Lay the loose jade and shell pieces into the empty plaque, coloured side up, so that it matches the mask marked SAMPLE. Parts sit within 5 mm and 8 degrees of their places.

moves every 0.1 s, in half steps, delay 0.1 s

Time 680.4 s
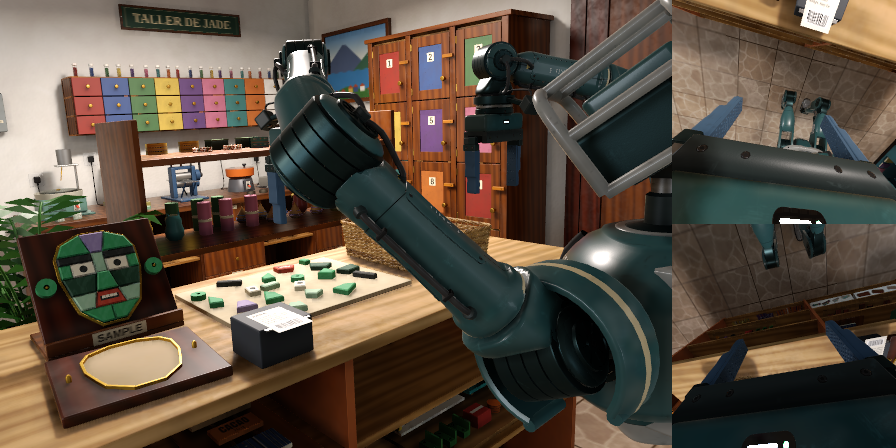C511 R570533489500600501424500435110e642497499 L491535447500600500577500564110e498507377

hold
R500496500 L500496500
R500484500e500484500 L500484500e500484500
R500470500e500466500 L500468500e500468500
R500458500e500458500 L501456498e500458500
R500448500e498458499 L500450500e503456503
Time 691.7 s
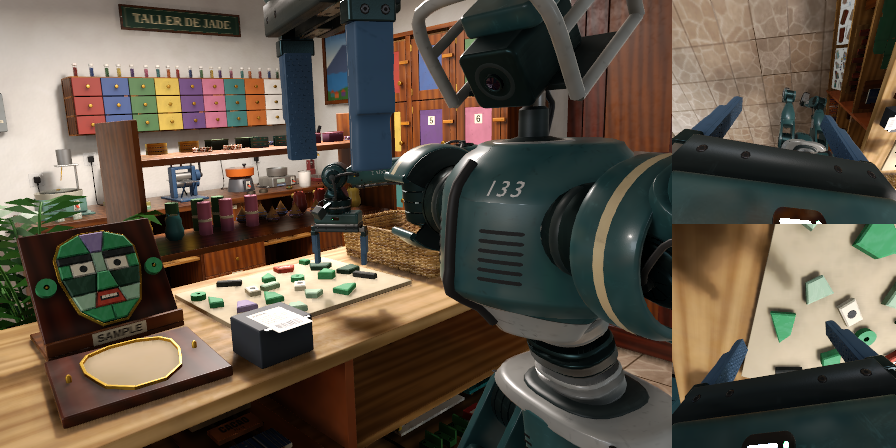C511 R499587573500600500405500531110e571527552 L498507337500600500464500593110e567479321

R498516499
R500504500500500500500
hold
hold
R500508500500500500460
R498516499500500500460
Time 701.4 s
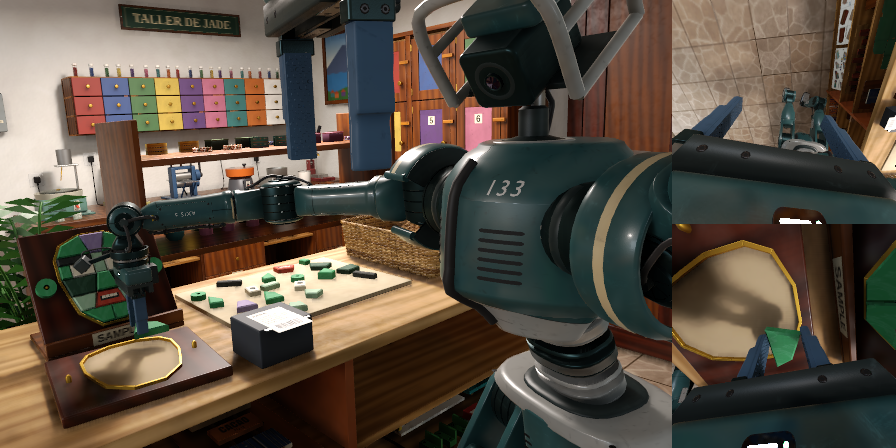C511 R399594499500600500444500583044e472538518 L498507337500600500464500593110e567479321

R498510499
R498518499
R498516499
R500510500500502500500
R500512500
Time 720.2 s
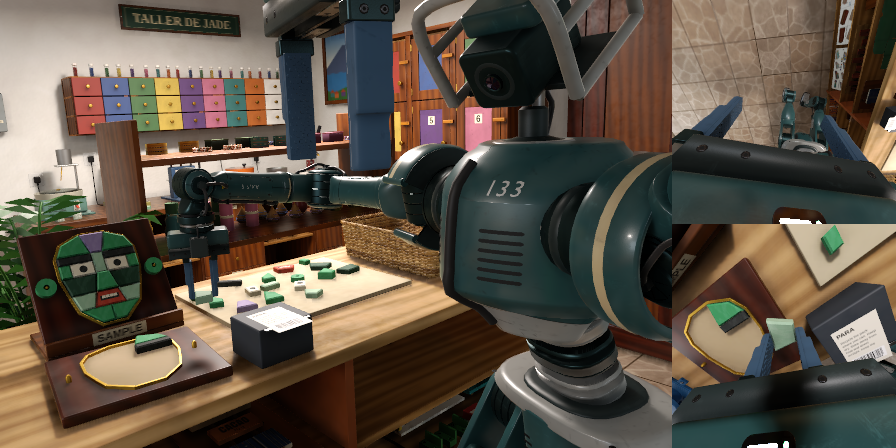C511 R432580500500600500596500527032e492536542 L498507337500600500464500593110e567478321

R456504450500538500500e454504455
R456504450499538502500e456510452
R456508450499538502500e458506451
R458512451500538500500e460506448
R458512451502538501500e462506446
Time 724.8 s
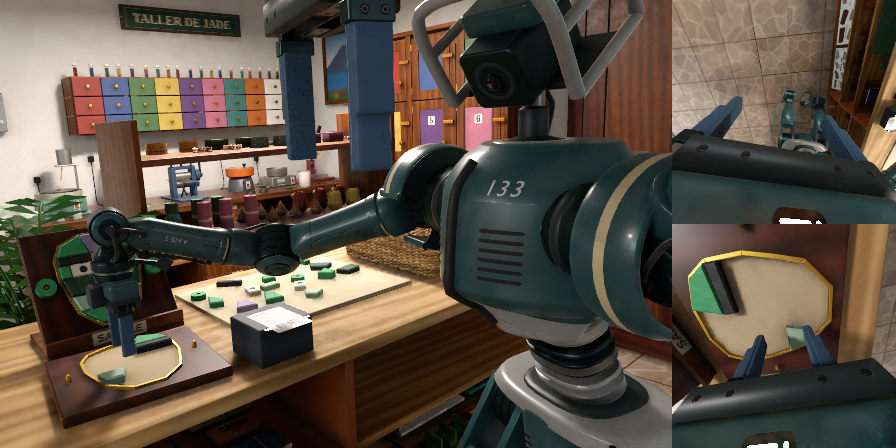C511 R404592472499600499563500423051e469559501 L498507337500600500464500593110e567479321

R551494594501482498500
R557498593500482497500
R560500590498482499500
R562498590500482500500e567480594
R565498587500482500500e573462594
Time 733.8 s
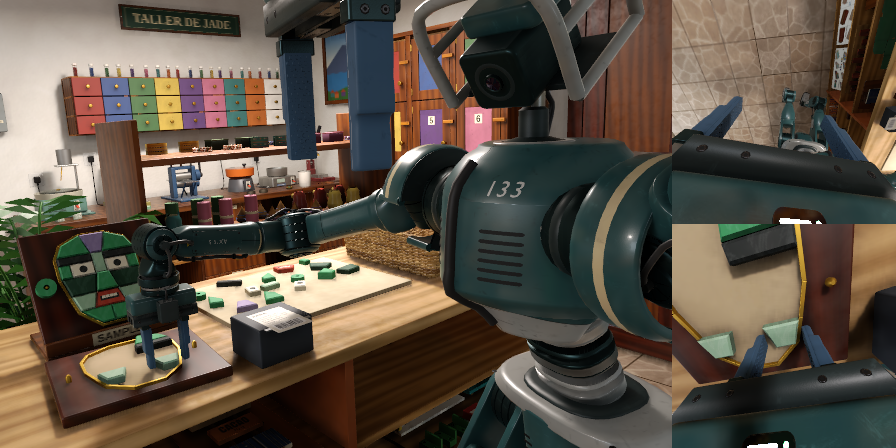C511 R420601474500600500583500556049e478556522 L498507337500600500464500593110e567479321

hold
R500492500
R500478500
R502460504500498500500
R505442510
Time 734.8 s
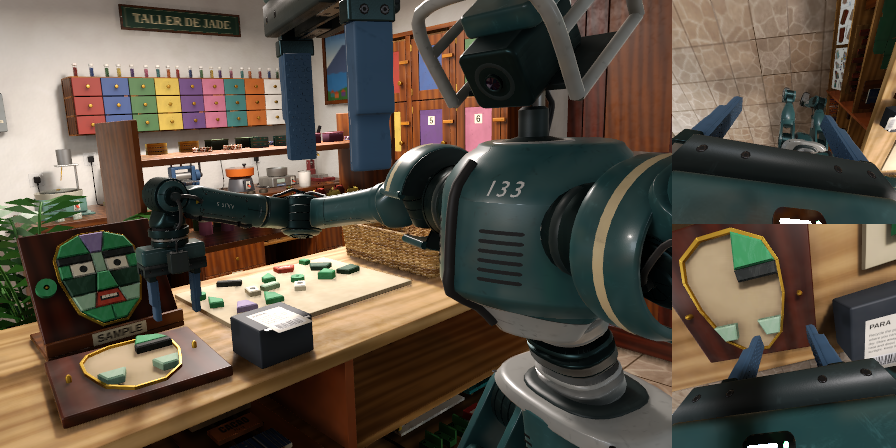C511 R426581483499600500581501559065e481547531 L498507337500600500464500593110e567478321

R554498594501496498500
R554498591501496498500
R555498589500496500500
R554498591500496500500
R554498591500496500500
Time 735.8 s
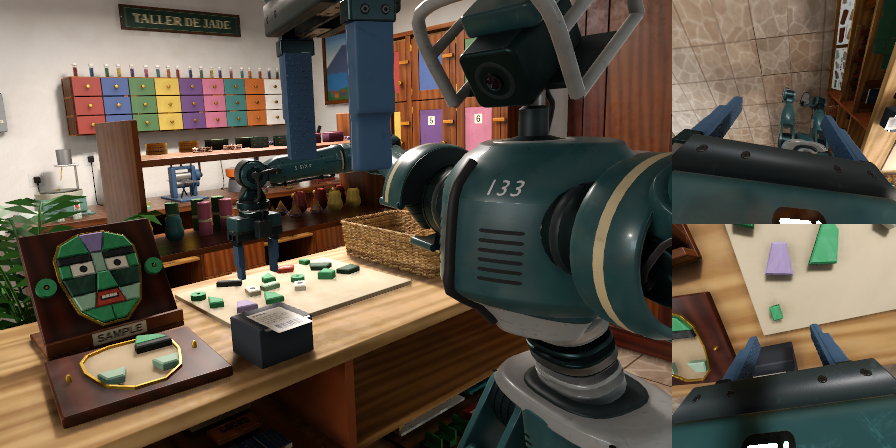C511 R455580534499600500576501565070e528518556 L499507337500600500464500593110e567479321

R556498592500496500500e565478498
R556500592501496498500
R554500591501496498500
R554498591500496500500
R556498592500496500500
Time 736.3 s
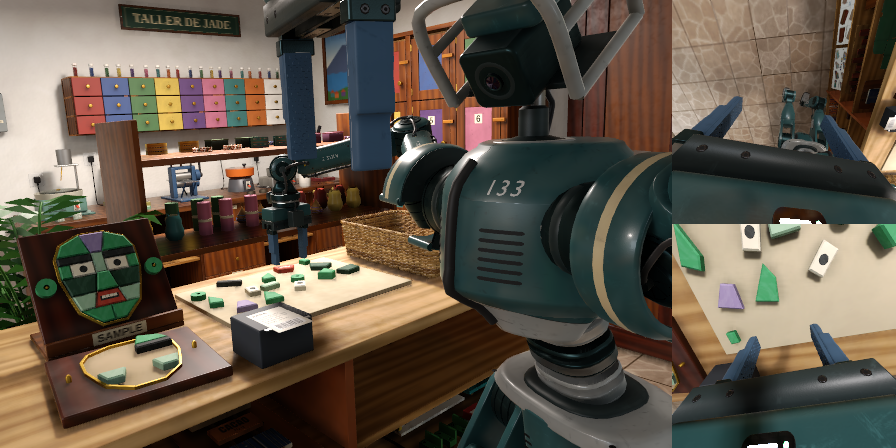C511 R470580560500600499573501568070e545511555 L498507337500600500464500593110e567479321

R556500592500496500500
R554502591501496498500e525508498
R554506591501496498500
R554510591500496500500
R554516591500496500500
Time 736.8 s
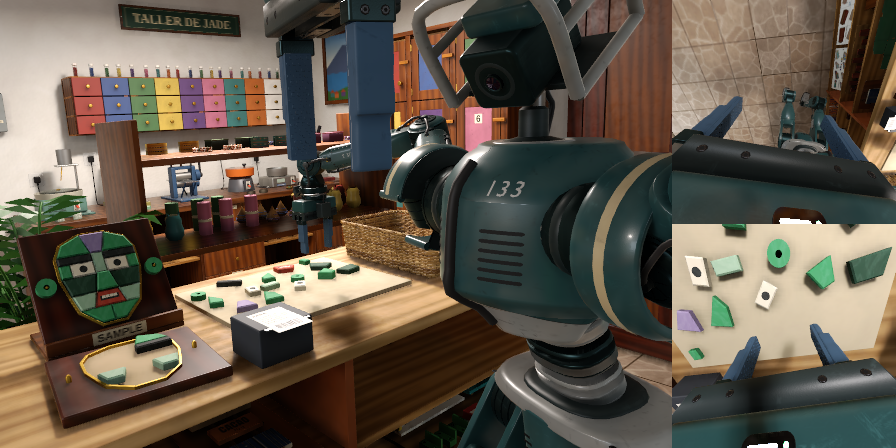C511 R485580585500600499571501571070e553512554 L498507337500600500464500593110e567479321

R554522588501496498500
R552530587501496498500
R549540584502496501500
R543548573502496501500
R533552557501496498500
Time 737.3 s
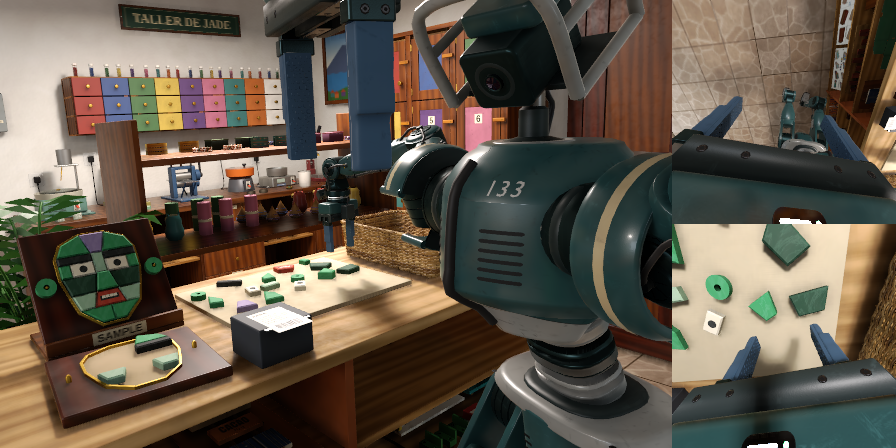C511 R500588610499600498568502573070e551518556 L498507337500600500464500593110e567479321

R521548537501496498500e479540509
R509540518
R502526507501498498500
R500512503
R500502500
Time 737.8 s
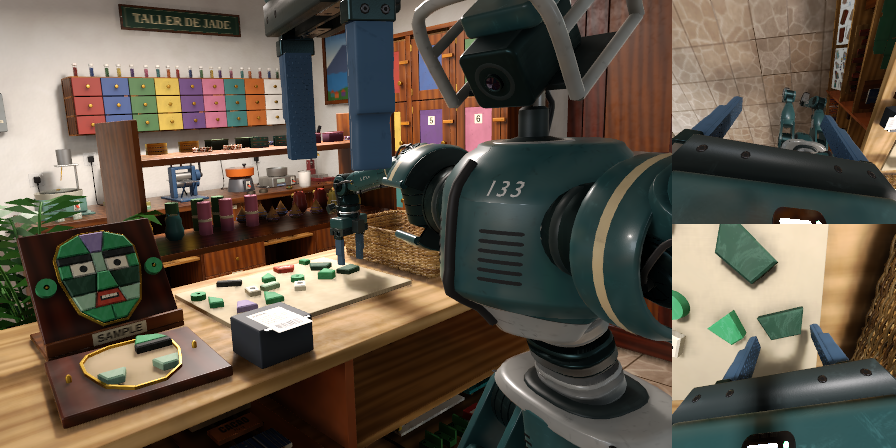C511 R505599618499600499566501575070e546527558 L498507337500600500464500593110e567479321

hold
hold
R498514499
R498526499
R500524500
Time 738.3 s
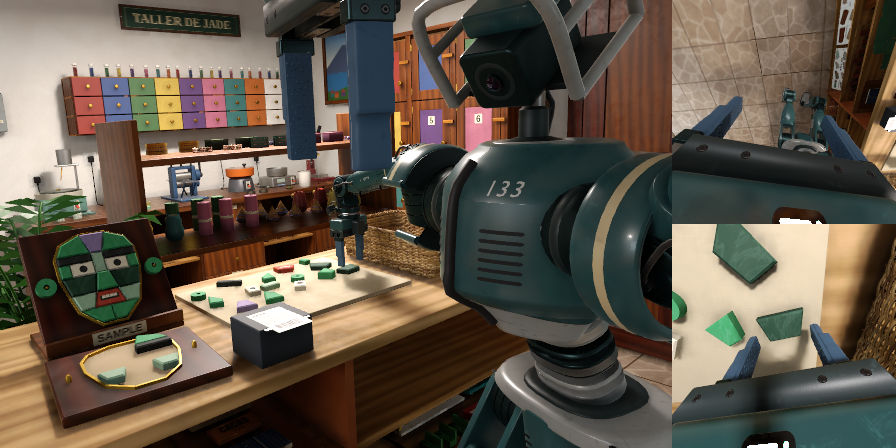C511 R505600618500600499566501575070e546527558 L498507337500600500464500593110e567479321

R500514500
hold
R500502500
R500500500500500500460
R500500500500500500460
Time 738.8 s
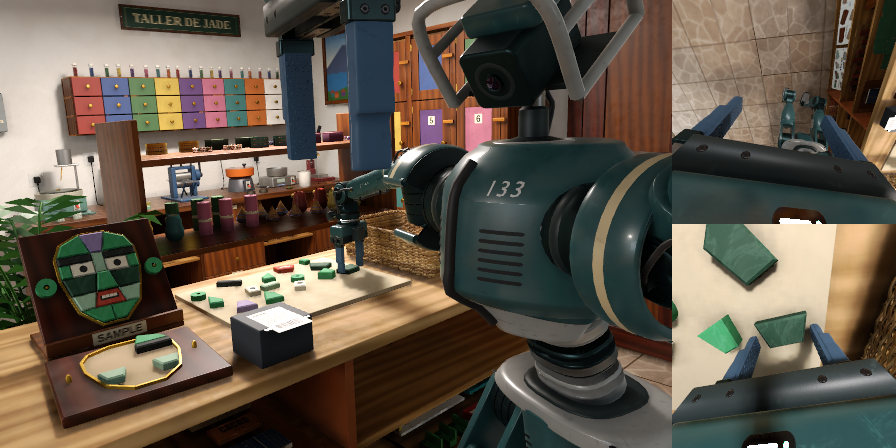C511 R505604618500600499566501575070e546529558 L498507337500600500464500593110e567479321

R501502498500500500460
R501502498500500500460
R500502500500500500490
R500502500500500500490
R500502500500500500490
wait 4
R500488500
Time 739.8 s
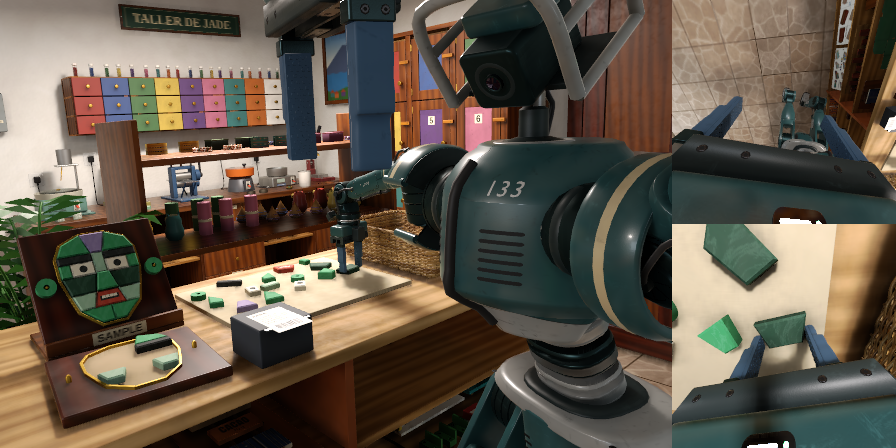C511 R505604618499600499566501575057e546529558 L498507337500600500464500593110e567479321

R498470499
R490452484
R479440466500502500500
R463436448500504500500
R453438431e525462490
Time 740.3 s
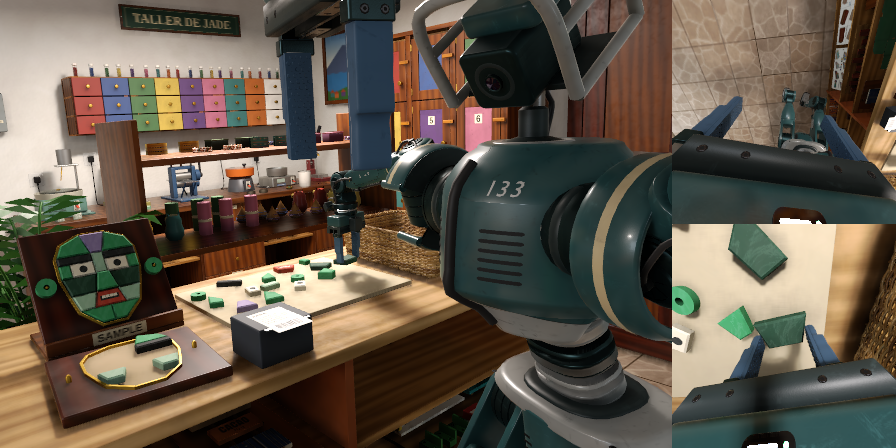C511 R503595615500600499566501575058e549522557 L498507337500600500464500593110e567479321

R447448421499504502500
R444460415499506502500
R441470413
R439478411500504500500
R439486408500506500500e484490500
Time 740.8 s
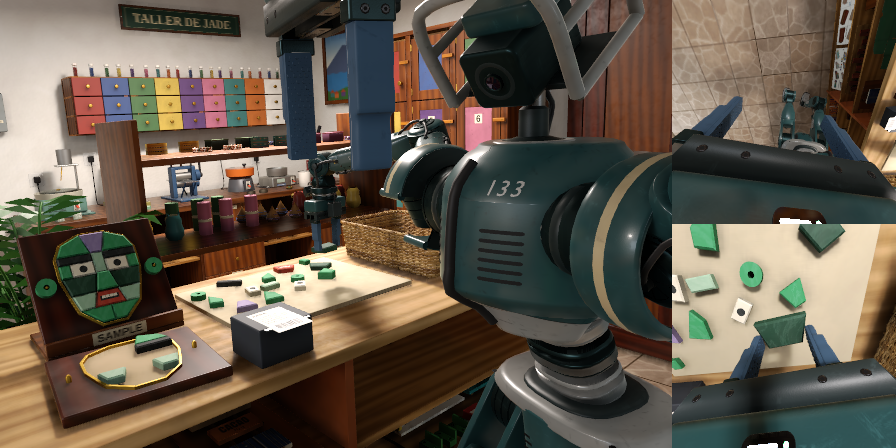C511 R489582593500600500569500572058e552513555 L498507337500600500464500593110e567479321

R439494408e479500503
R439498408497504500500e471502504
R440500410497504500500e464506506
R439500408499504502500
R439500408500504500500
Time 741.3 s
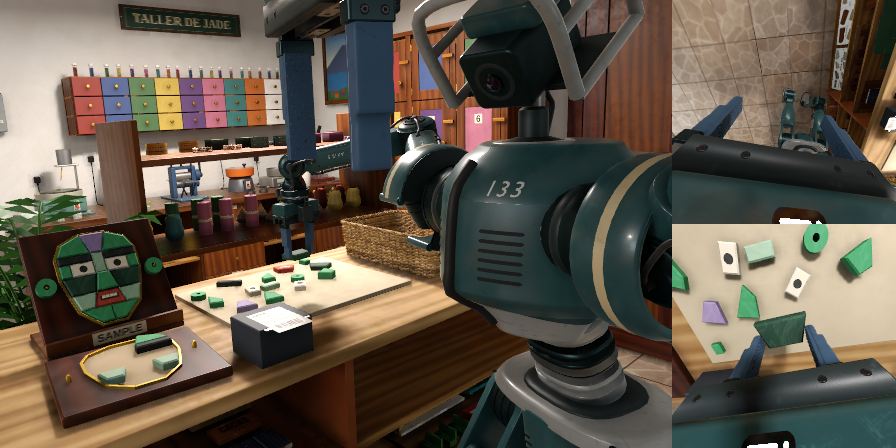C511 R472579568500600499572500569057e545512555 L498507337500600500464500593110e567479321

R439502408500504500500
R439502408499506502500
R440500410
R439500408500504500500
R439500408500504500500
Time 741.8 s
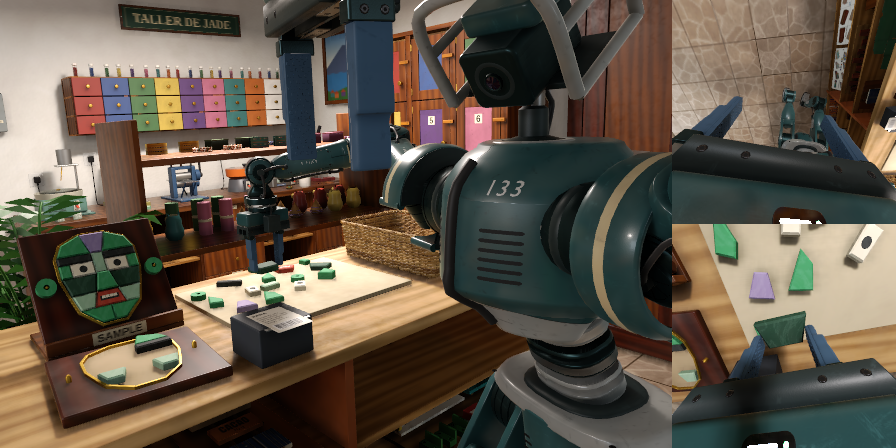C511 R455579542500600499575501566057e529517556 L498507337500600500464500593110e567479321

R439500408499504502500
R440500410499506502500
R440502410500506500500
R440502410500504500500
R440502410500504500500e412558443
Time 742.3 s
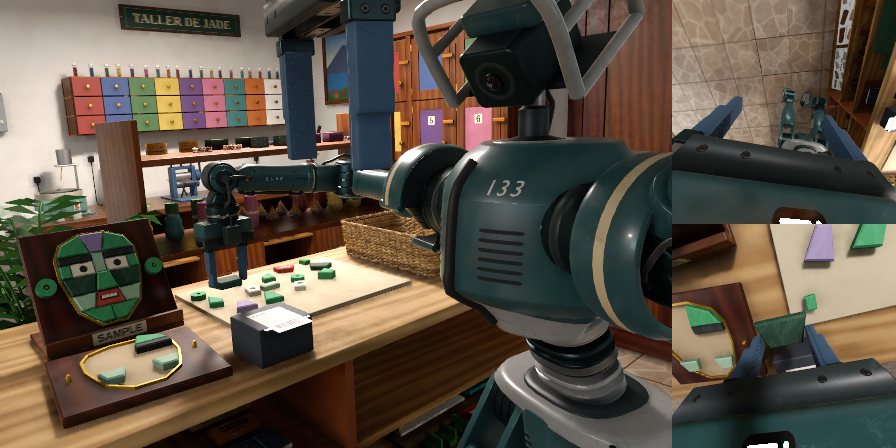C511 R440579519500600499578500563057e505534551 L498507337500600500464500593110e567479321

R440504410500504500500
R440510410500504500500
R443526412500504500500
R447542421500504503500
R460554439500504503500
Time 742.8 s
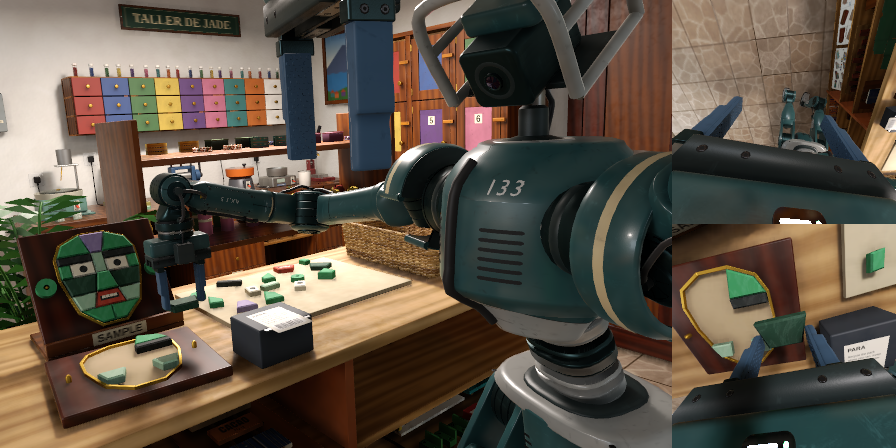C511 R422582492501600500580499559057e483548532 L498507337500600500464500593110e567478321

R473558458499504502500
R484550479499504502500
R494534492
R500518497
R502506501
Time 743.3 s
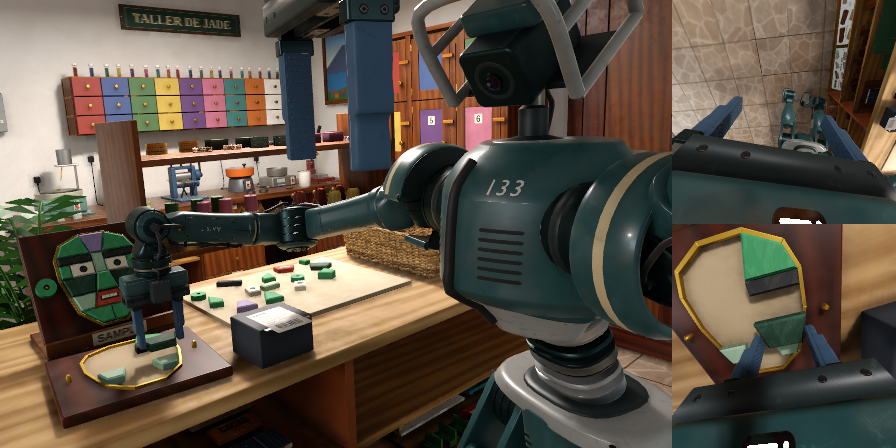C511 R415595481500600499582500557057e477554523 L498507337500600500464500593110e567478321

hold
hold
R500504500
R500510500
R500512500
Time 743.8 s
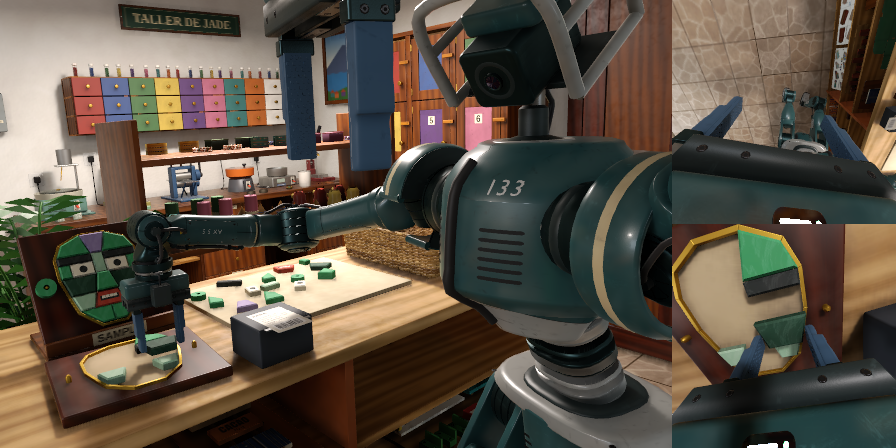C511 R415597481500600499582501557057e478554523 L498507337500600500464500593110e567478321

R500512500
R500512500
R500512500
R500510500
R500506500
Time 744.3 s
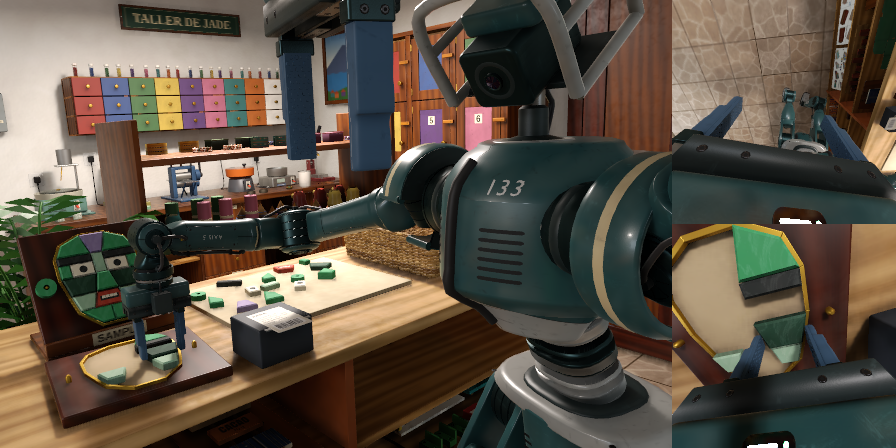C511 R415600481500600499582501557057e478555523 L498507337500600500464500593110e567478321

R500502500
hold
hold
R500502500500502500510
R500502500500502500505
R500502500500500500500
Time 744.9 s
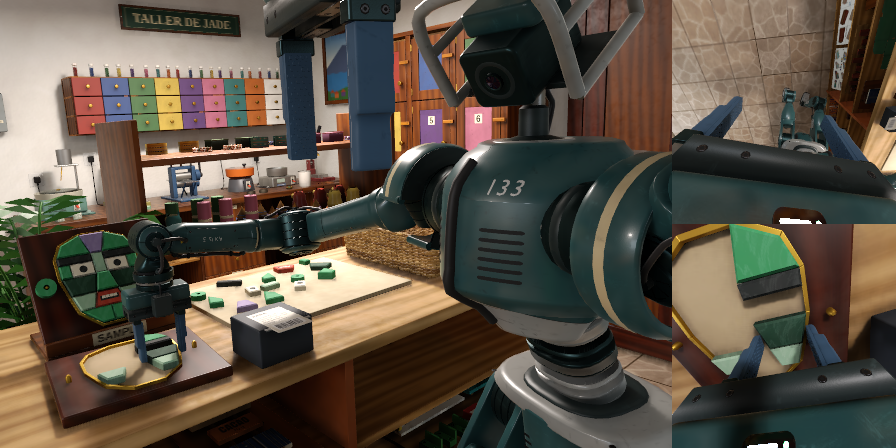C511 R415601481500600500583500556060e478555523 L498507337500600500464500593110e567478321

hold
R500492500
R500478500
R500460506
R501442514500496500500
R501426530500492500490
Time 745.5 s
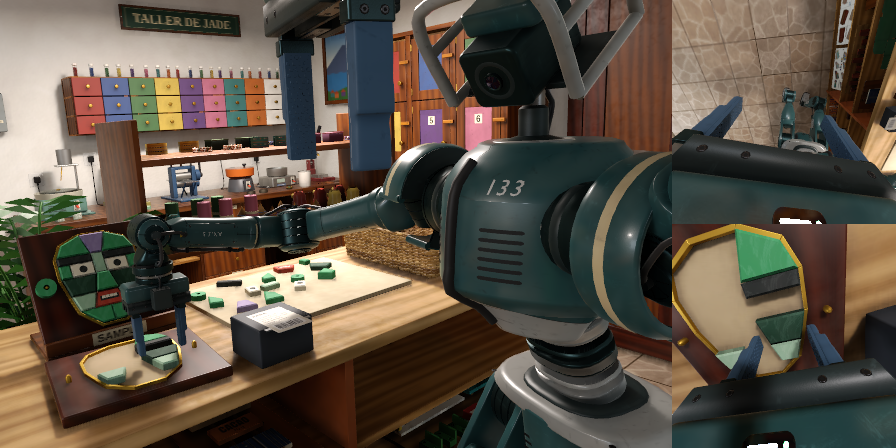C511 R415598481500600500583500556062e478554523 L498507337500600500464500593110e567478321

R504416548500490500500
R505418565500490500500
R506428579500488500500e519454537
R507442590500488500500e527456542
R509456600500488500500
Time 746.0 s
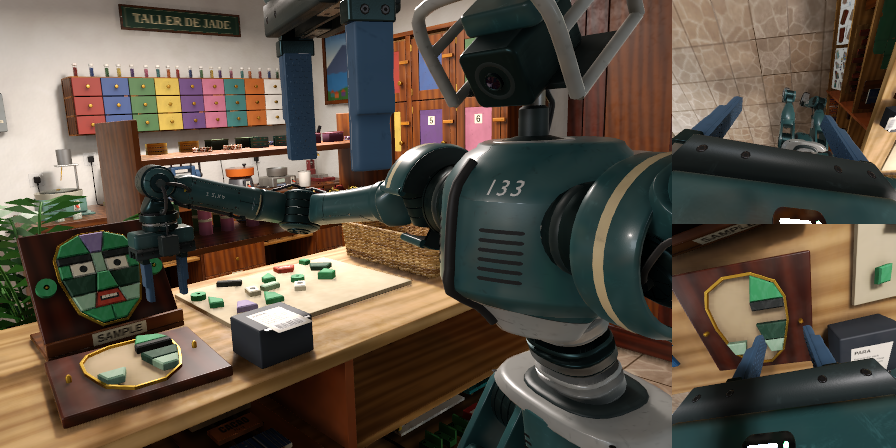C511 R417575497499600500577501564052e481544530 L498507337500600500464500593110e567479321

R510472603501488498500
R510486606501488498500
R509492607500488500500
R510496608500488500500
R510500608500488500500
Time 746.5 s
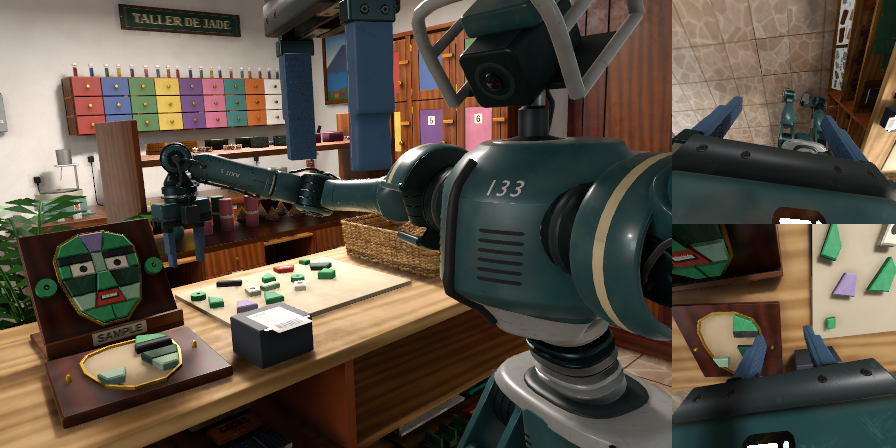C511 R419568525500600499569501572052e489538540 L498507337500600500464500593110e567479321

R509500607502488501500
R508514602502488501500
R508536586500488500500
R506564563501488498500
R503590537503488500500
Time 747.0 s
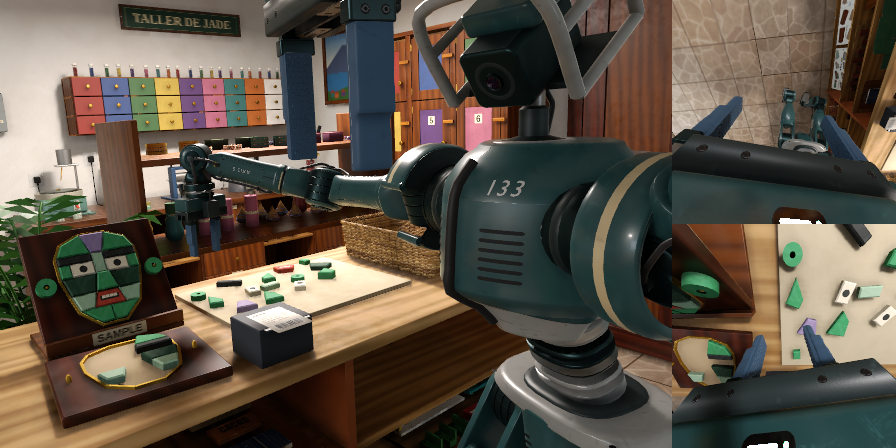C511 R421572553500600499560501580052e494536544 L499507337500600500464500593110e567479321

R501596517502488501500
R501586508502488501500
R499566504500490500500
R500548500500492500500
R500528500500494500500
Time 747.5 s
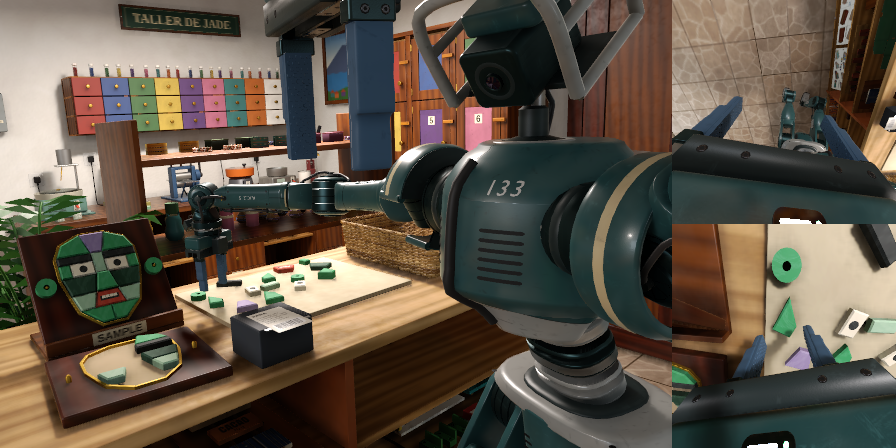C511 R422595559500600499551500586052e496541545 L498507337500600500464500593110e567479321

hold
hold
R500500500
hold
R500506500
R500520500
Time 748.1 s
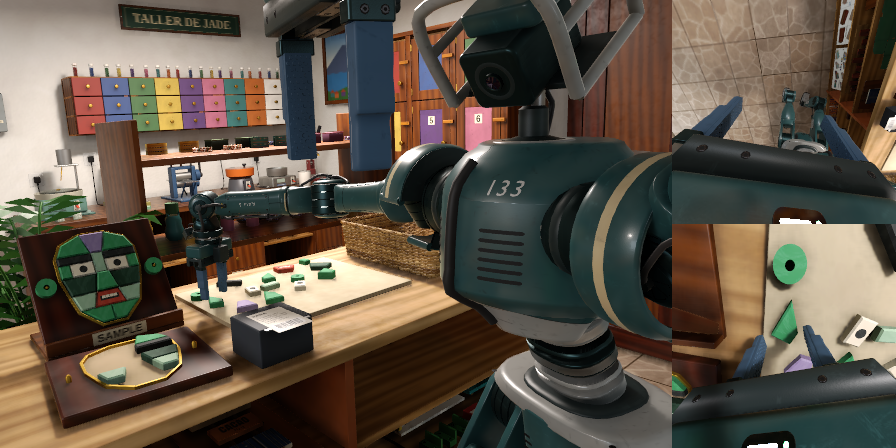C511 R422599559500600499549500587052e496542545 L498507337500600500464500593110e567479321

R500526500
R500520500
R500510500
hold
hold
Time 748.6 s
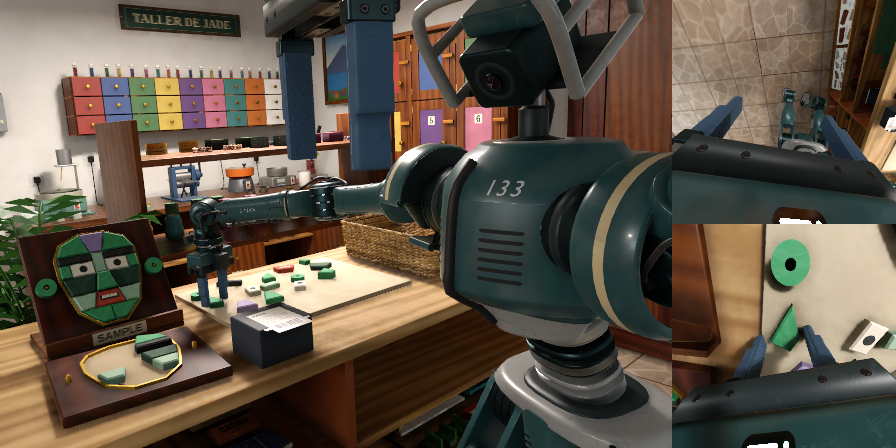C511 R422603559500600499549500587052e495543544 L498507337500600500464500593110e567479321

R498500499500500500460
R498500499500500500460
R500500500500500500460
R500500500500500500460
R500502500500500500490
R500502500500500500490
R500502500500500500490
hold
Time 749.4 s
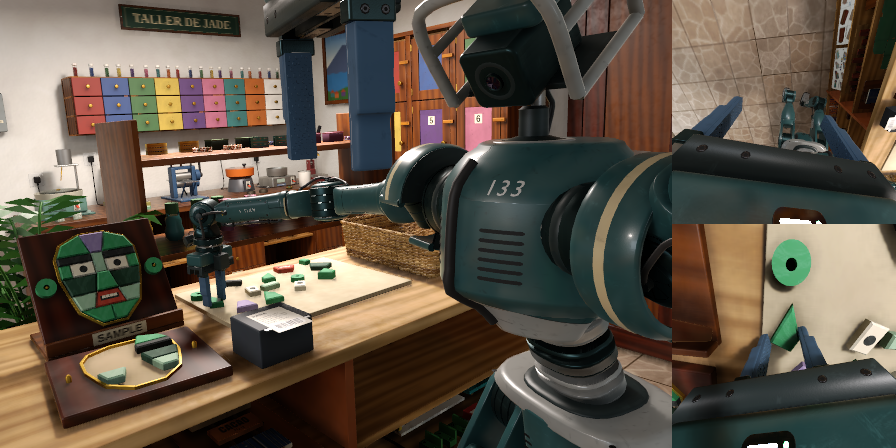C511 R422604559500600499549500587039e495543544 L499507337500600500464500593110e567479321

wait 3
R500488500
R500472500
R501448498499506502500
R501430496500512500500
R501414490500520500500
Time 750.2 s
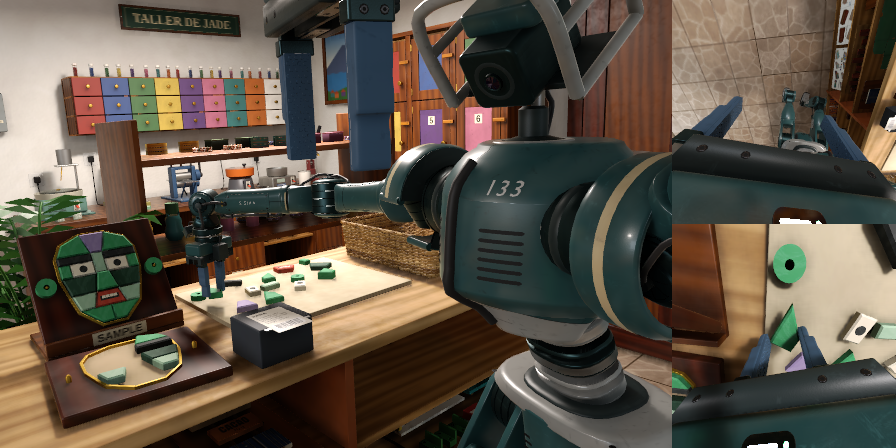C511 R422595559500600499552501586039e496541545 L498507337500600500464500593110e567479321

R501408480500526500500
R504418459500530500500
R505442436500530500500
R505470415500530500500
R505492402498530499500
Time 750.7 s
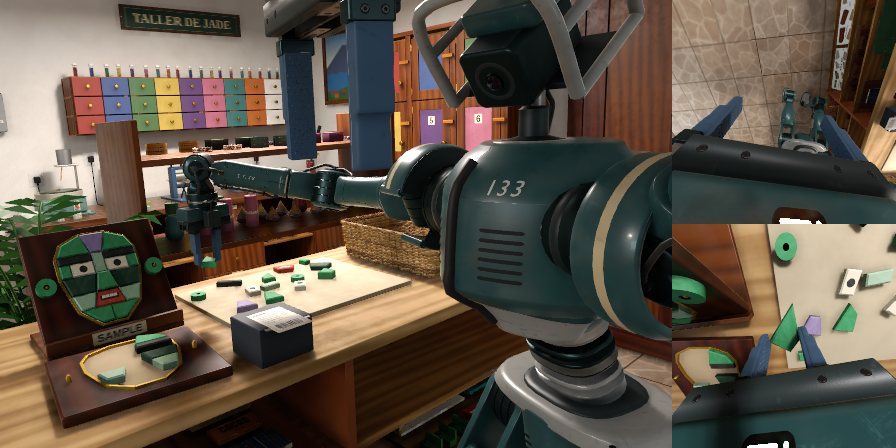C511 R423575547499600500572501570039e496537546 L498507337500600500464500593110e567479321

R502500396498530499500
R497502395498532499500
R496502394498532499500
R493500394500530500500
R492502396500530500500
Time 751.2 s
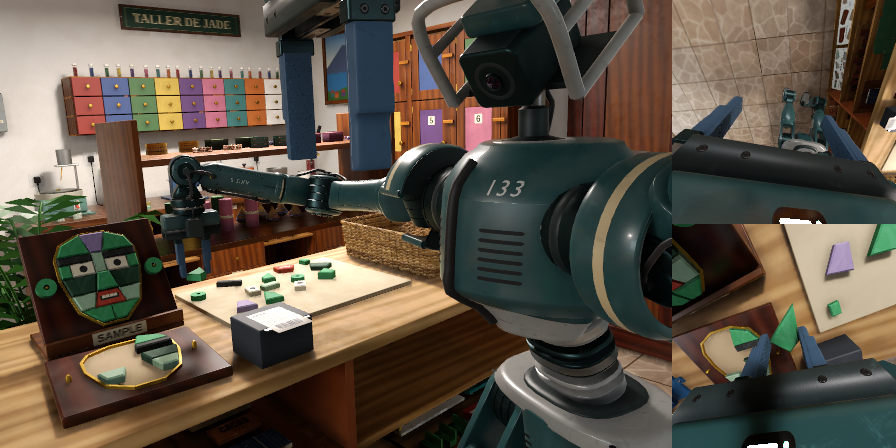C511 R423575518500600500589500546039e493540543 L498507337500600500464500593110e567479321

R489504396500530500500
R488510397500530500500
R489516399498530499500
R488522400497530500500
R488530400499530502500e465510452
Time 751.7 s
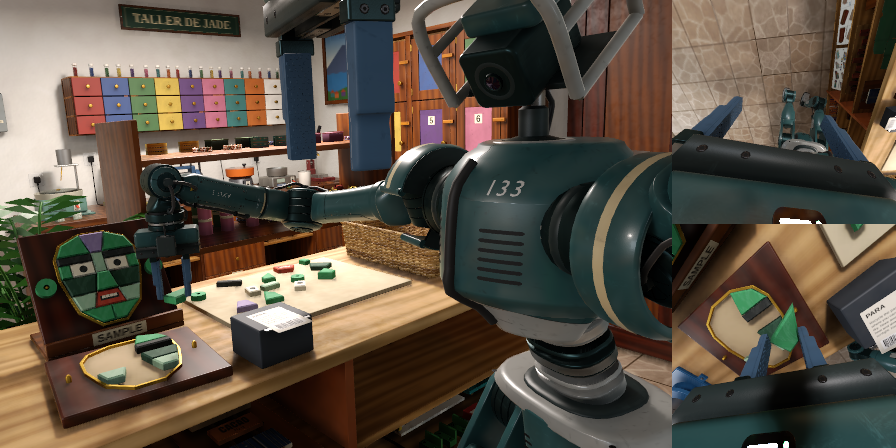C511 R420577490500600500598500519039e481545531 L498507337500600500464500593110e567479321

R490542404500530500500e468508451
R493550413500532500500e472514453
R495556432500532500500
R496554452500528500500
R499544473499522502500
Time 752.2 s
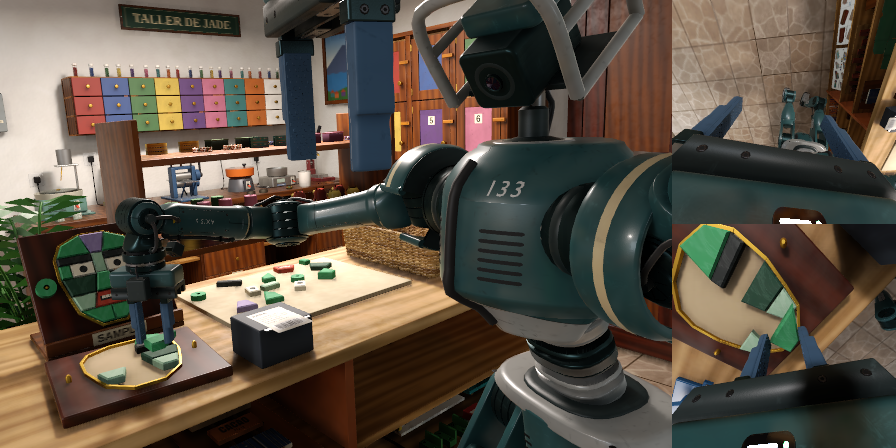C511 R418590467500600500599500489039e473549518 L498507337500600500464500593110e567479321

R501534490499518502500
R500518497
hold
hold
hold
R502504501
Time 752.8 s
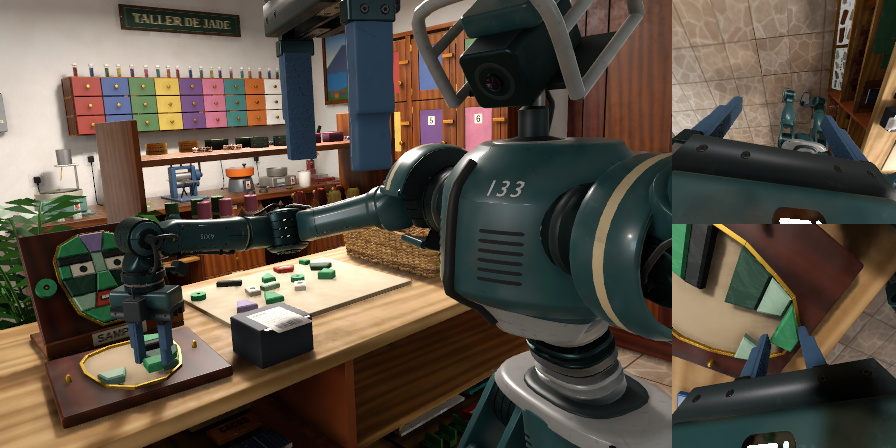C511 R418596464500600500598500479039e473553515 L498507337500600500464500593110e567479321

R502510501
R500514500
R499512502
R500512500
R500512500
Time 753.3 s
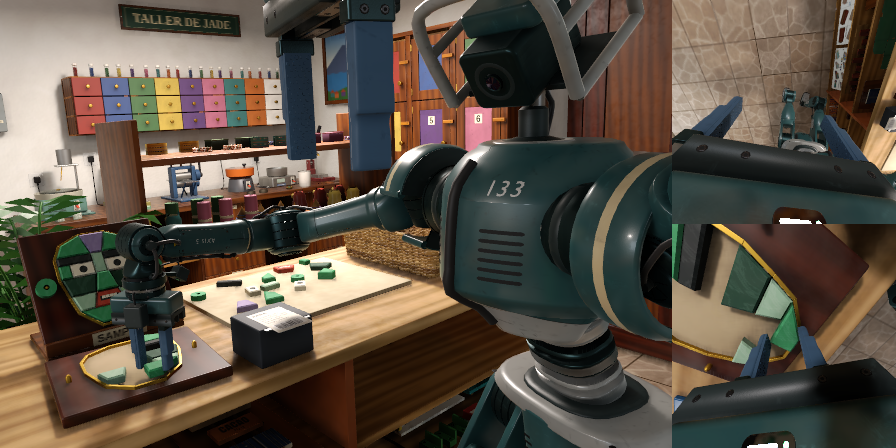C511 R418599465500600500598500479039e473553516 L498507337500600500464500593110e567479321

R500510500
R500506500
R500504500
hold
hold
R500502500500500500510
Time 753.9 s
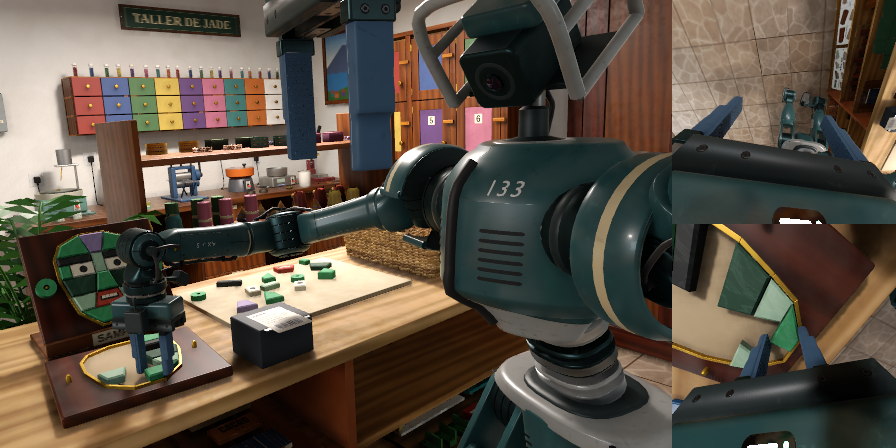C511 R417601465500600500598500479039e473554516 L499507337500600500464500593110e567479321

R500502500500500500506
hold
hold
R500492500
R500478500
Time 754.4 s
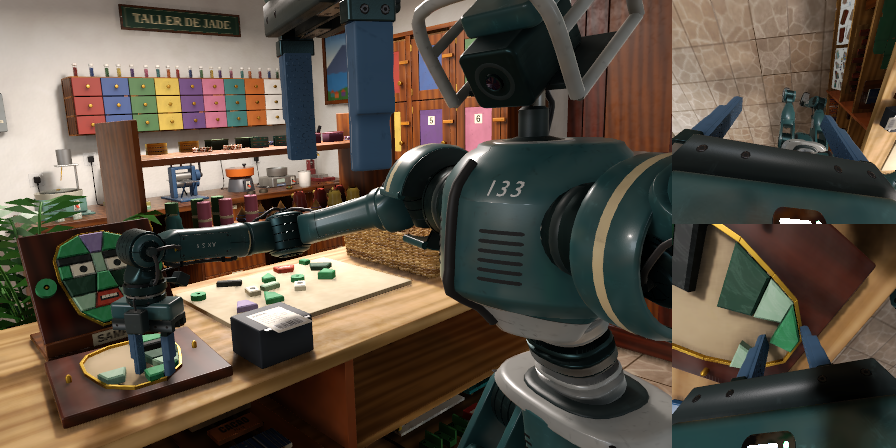C511 R417601465500600500598500479045e473554516 L498507337500600500464500593110e567479321

R505462510500498500500
R513448524500492500500
R522438545500484500488
R531438566500474500500
R539448581501470498500
